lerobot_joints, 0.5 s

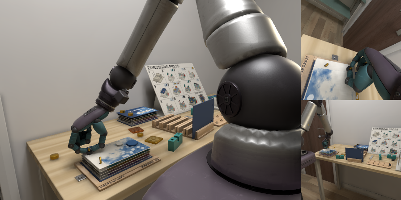R joints 27 34 27 116 46 29 -113, 465 79 41, 0 0 -100, 40 92 0, 4, tips 18 33 106, 18 59 108, 6 43 68, -10 41 61, -22 40 55. Torso joints 627. Base. Camera -23 296 298, 71 -67 -21, -69 -72 -3
{"j1.pos": 27.5, "j2.pos": 34.3, "j3.pos": 26.9, "j4.pos": 115.5, "j5.pos": 46.0, "j6.pos": 29.4, "j7.pos": -112.8, "grip.pos": 4, "thumb_x.pos": 17.8, "thumb_y.pos": 32.6, "thumb_z.pos": 106.5, "index_x.pos": 18.1, "index_y.pos": 59.3, "index_z.pos": 108.4, "middle_x.pos": 6.4, "middle_y.pos": 43.5, "middle_z.pos": 68.4, "ring_x.pos": -9.9, "ring_y.pos": 41.1, "ring_z.pos": 61.1, "little_x.pos": -21.7, "little_y.pos": 40.5, "little_z.pos": 55.4, "t1.pos": 627.3, "forward.pos": 0.0, "left.pos": 0.0, "turn_left.pos": 0.0}

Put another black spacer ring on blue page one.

{"j1.pos": 27.5, "j2.pos": 34.3, "j3.pos": 26.9, "j4.pos": 115.6, "j5.pos": 46.1, "j6.pos": 29.2, "j7.pos": -112.9, "grip.pos": 8, "thumb_x.pos": 17.8, "thumb_y.pos": 28.6, "thumb_z.pos": 107.5, "index_x.pos": 18.1, "index_y.pos": 62.4, "index_z.pos": 108.5, "middle_x.pos": 6.4, "middle_y.pos": 43.5, "middle_z.pos": 68.7, "ring_x.pos": -9.9, "ring_y.pos": 40.7, "ring_z.pos": 61.6, "little_x.pos": -21.1, "little_y.pos": 39.7, "little_z.pos": 55.8, "t1.pos": 627.4, "forward.pos": -0.1, "left.pos": -0.2, "turn_left.pos": 0.0}
